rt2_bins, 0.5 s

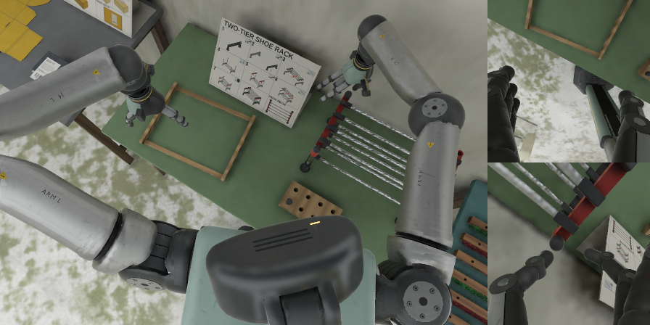R 690 -200 292, -1 0 -100, -36 93 1, 39, tips 0 -29 145, 23 99 133, 0 28 146, -23 98 133. L 429 362 444, -1 0 -100, 0 -100 0, 126, tips 0 76 145, 23 -74 147, 0 -74 147, -23 -74 147. Base. Camera 95 61 1260, 28 5 -96, 14 -99 -1

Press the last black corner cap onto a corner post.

0 75 199 107 128 127 168 179 128 128 128 128 129 127 128 128 128 128 130 126 128 128 128 128 128 128 0 128 128 128 128 128 128 128 128 128 128 128 128 128 128 128
